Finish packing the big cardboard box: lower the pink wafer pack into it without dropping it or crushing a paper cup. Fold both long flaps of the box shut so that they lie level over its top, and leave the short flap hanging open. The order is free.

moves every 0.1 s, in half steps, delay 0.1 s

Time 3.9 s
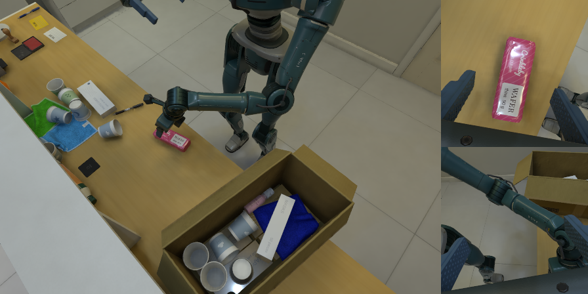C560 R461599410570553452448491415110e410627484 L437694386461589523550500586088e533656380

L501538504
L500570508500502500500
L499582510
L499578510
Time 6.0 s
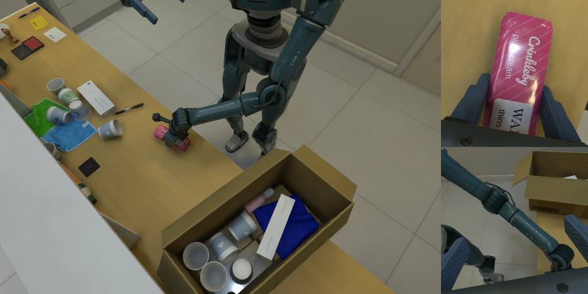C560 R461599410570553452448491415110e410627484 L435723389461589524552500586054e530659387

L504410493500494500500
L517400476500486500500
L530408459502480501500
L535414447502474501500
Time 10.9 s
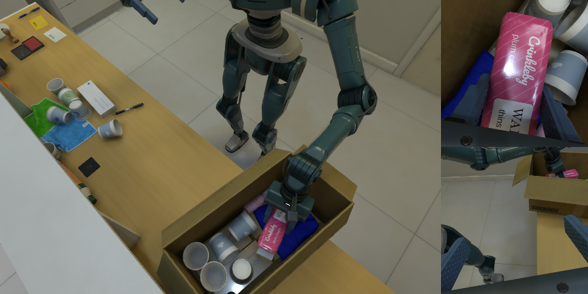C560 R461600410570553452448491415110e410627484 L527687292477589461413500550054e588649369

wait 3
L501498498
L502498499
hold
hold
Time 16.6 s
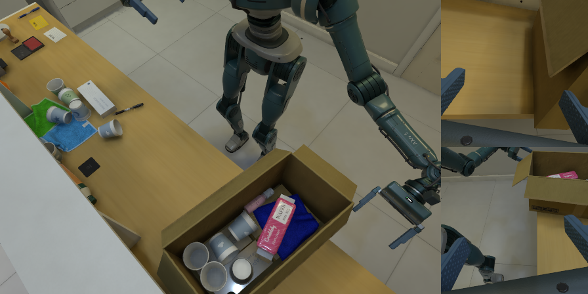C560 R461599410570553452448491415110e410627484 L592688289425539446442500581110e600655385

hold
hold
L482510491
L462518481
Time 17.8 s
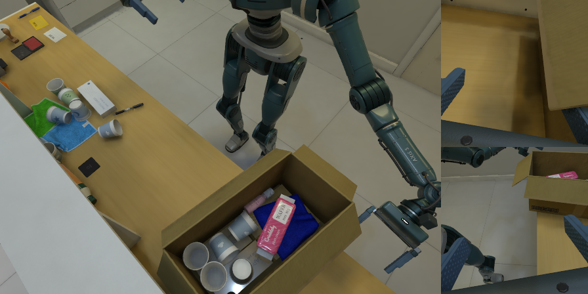C560 R461599410570553452448491415110e410627484 L584679272426539446441500581110e597644370

L506406485509502490500e515478492
L491408502514504481500e524488504
L474416520518504474500e526494511
L457428534521504470500e522492510
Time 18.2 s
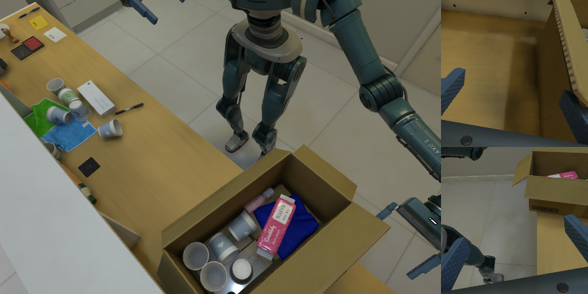C560 R461599410570553452448491415110e410627484 L583659272431554452443500582110e601640369

L442450544521506470500
L433468548521506470500
L431490547521504470500
L433510546520504472500
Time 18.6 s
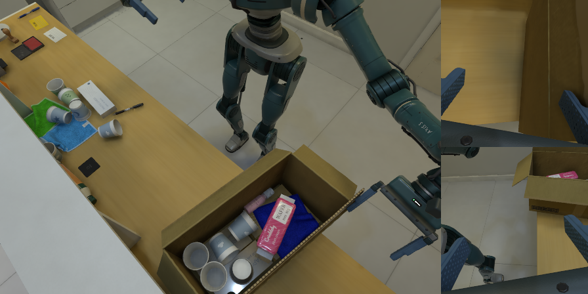C560 R461599410570553452448491415110e410627484 L569651282445576465446500584110e605638370

L443536542517506478500e493508502
L455554535511504484500
L473546522507502491500
L492526508
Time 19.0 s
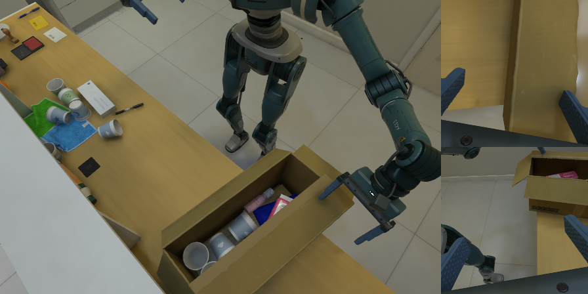C560 R461600410570553452448491415110e410627484 L559660290455585473449500586110e603640371

L498514501
L499510502
hold
hold
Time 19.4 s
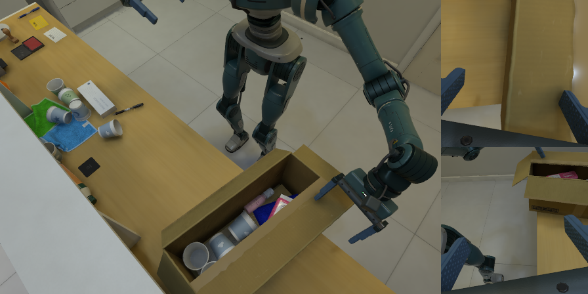C560 R461599410570553452448491415110e410627484 L559663290455585474449499586110e603641372

hold
L498462501498498499460
L488426507498496499460
L459424514499488496460e494480478
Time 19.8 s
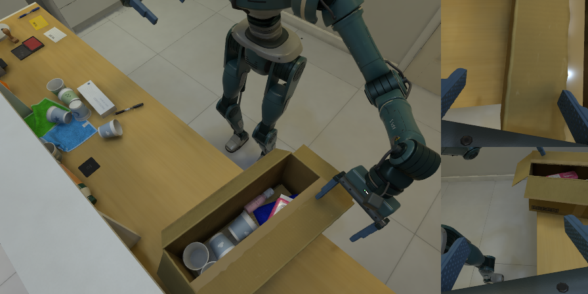C560 R461599410570553452448491415110e410627484 L557655291455585472448500585098e604639371

L427444517500478492460e480486474
L412452519498474491460e471486469
L412454519496474491460e463482463
L411456521496474491460e450482457
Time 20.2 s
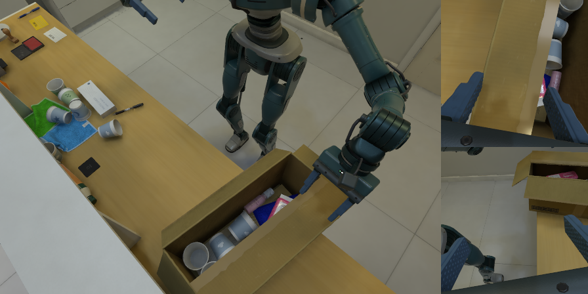C560 R461600410570553452448491415110e410627484 L540643295467587464433506574062e598635364

L409456521498472491460e444472454
L409462523496470493461e446460454
L411470523493470494500e445458458
L413482524489468495500e441466465
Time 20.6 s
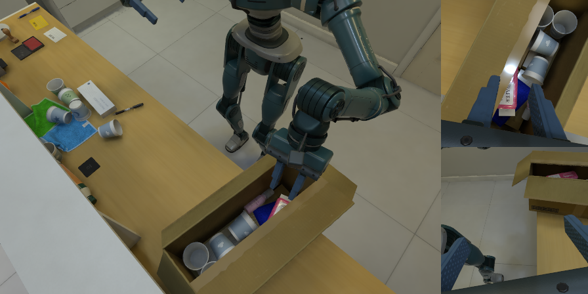C560 R461600410570553452448491415110e410627484 L519634300482588455419513557026e585627353

L419496523485468496500e441472473
L427510525482468499500e447482481
L439522525479470500500e452488487
L450532522477472500500e458496493
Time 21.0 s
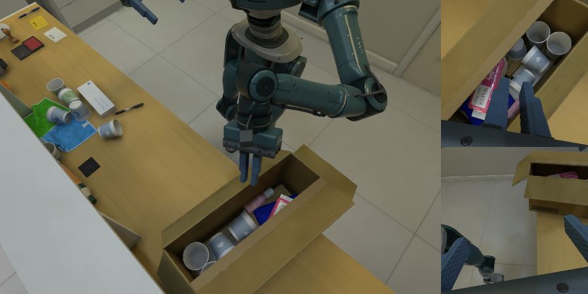C560 R461600410570553452448491415110e410627484 L503636306496581441408521534014e573623349

L457540521477472502500e460498495
L463546521474474503500e464500496
L470550519472476503500e463502498
L476554518472476503500e460504501
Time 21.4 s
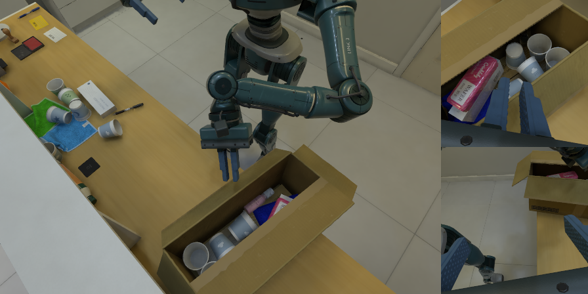C560 R461600410570553452448491415110e410627484 L495646311509567427403523510014e564623348

L478556519472476503500e456504502
L481558517472476503500e450496501
L483558518472476505500e441488502
L485558519472478505500e436490507
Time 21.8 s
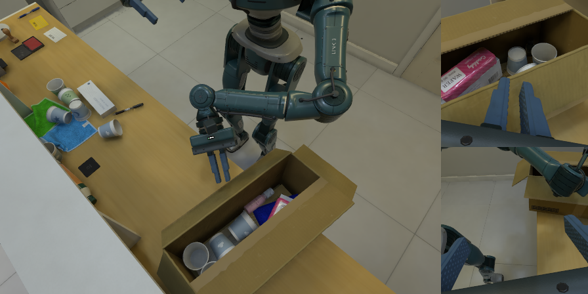C560 R461599410570553452448491415110e410627484 L490659315522551417403520487014e552622349

L486560519472478505500e429504516
L486560519472476503500e425516525
L484560520472478503500e418524535
L483560524472478505500e417528546
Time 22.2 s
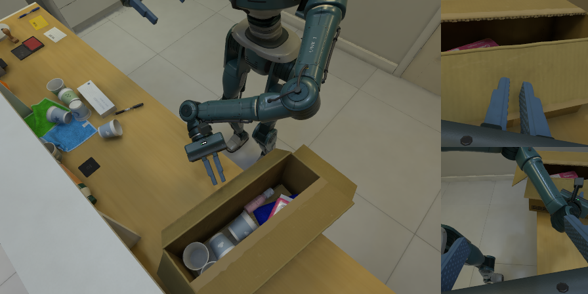C560 R461600410570553452448491415110e410627484 L487672319536533413407513466014e536625354

L483562524472478505500e418534558
L483558522474480503500e421538567
L484554520476482504500e426542579
L490536514482486503500e446532566
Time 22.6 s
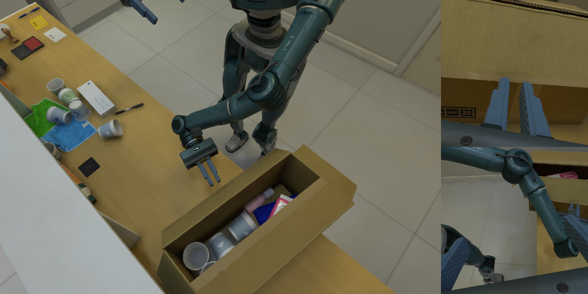C560 R461599410570553452448491415110e410627484 L483687325551515415414501449014e518633369

L496514507
hold
hold
L502502494500500500500
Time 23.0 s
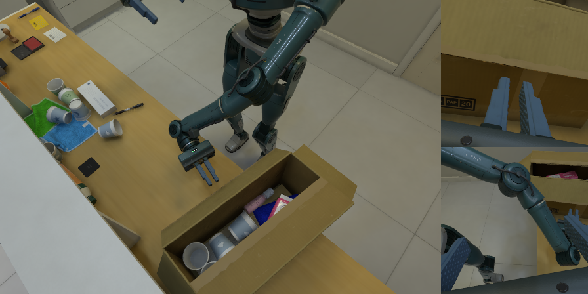C560 R461599410570553452448491415110e410627484 L483687325552514416415500448014e515635373

L512512472e498500499
L524522451e498500499
L531514442e505496489
L532502444
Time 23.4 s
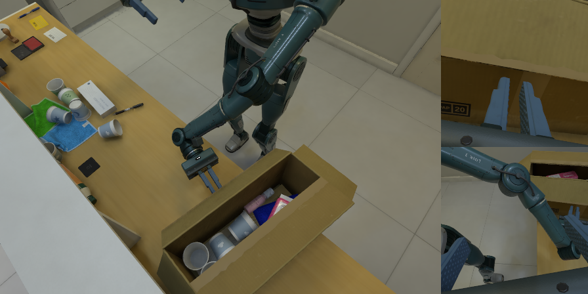C560 R461599410570553452448491415110e410627484 L487691317552513416415500448014e515635373

L527494454
L519488470
L498476501
L478464527e489470489
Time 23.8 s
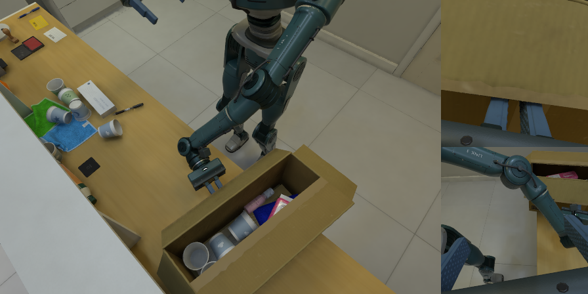C560 R461600410570553452448491415110e410627484 L490687312552514415415500448014e519631368

L471446538e483454487
L471430538500498500500
L480416526e497432474
L493404509e507416467
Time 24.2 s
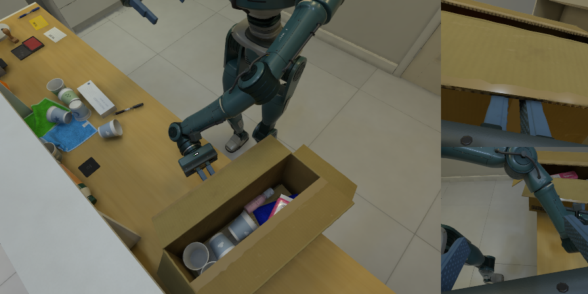C560 R461600410570553452448491415110e410627484 L485673318552514416415500448014e516619363

L514404487505496504500e526414457
L531412469512492508500e548418453
L547428451518490511500e558430454
L556448439522488517500
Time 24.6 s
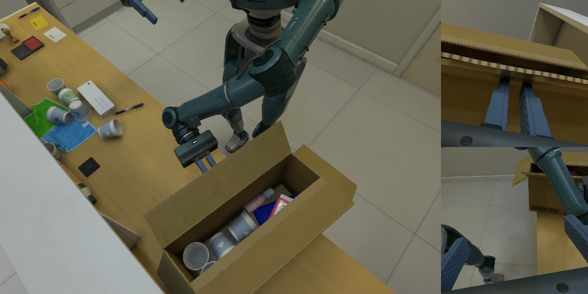C560 R461600410570553452448491415110e410627484 L490654312554523419417500444014e525602354

L560476432526486520500
L562504432524486519500
L553538442522488518500
L538560459520490516500
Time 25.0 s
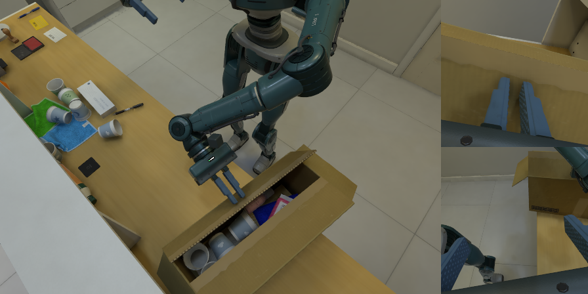C560 R461599410570553452448491415110e410627484 L503654297557546432423499436014e539598347

L521550477512494510500
L508528492
L502514501
L500510500
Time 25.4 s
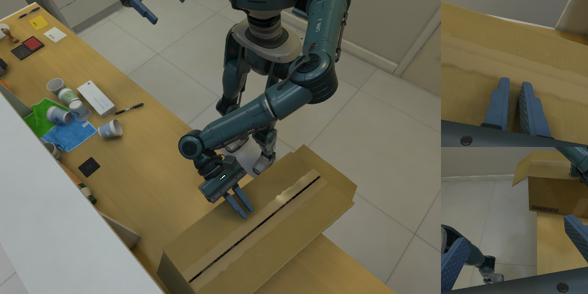C560 R461599410570553452448491415110e410627484 L506662294557552436425500434014e541601347

hold
hold
hold
L496470507500500500540
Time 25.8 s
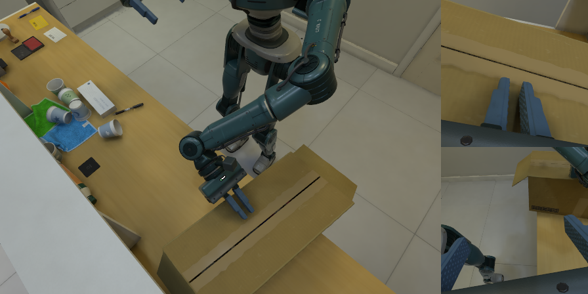C560 R461599410570553452448491415110e410627484 L506663294557551436425500434014e541602347

L498444514500500500540
L513440527500500500540
L531446540500500500540
L541452547500500500540
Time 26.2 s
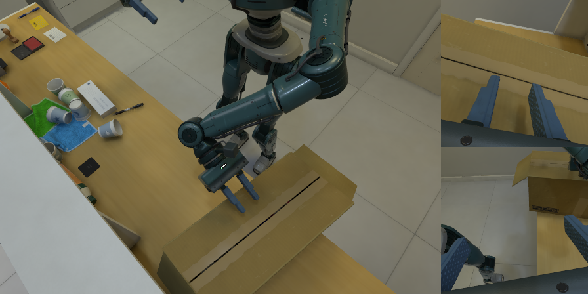C560 R461599410570553452448491415110e410627484 L509650300556551435425500434044e548594345

L546456550500498500540e551456495
L548460551500498500540e550452499
L547462548501498498540e548464501
L531478531502498499539
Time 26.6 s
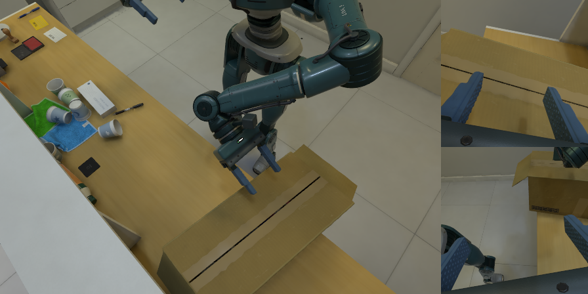C560 R461599410570553452448491415110e410627484 L519641311556551435425499434080e559586345

L510494509
hold
hold
hold
